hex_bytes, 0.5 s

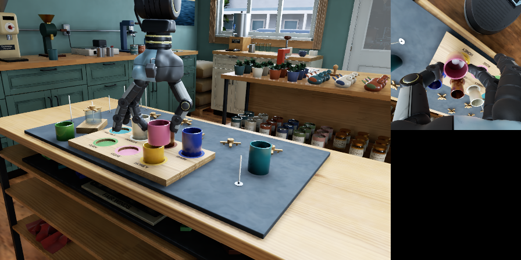R -83 220 692, -1 100 -1, -99 -1 11, 49, tips 0 -37 176, 30 94 176, 0 35 178, -30 95 176. Camera 365, 1 32 95, 100 -3 0

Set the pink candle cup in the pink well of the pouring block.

4E4C368BA800800800C57800800800800800800800800800800800800
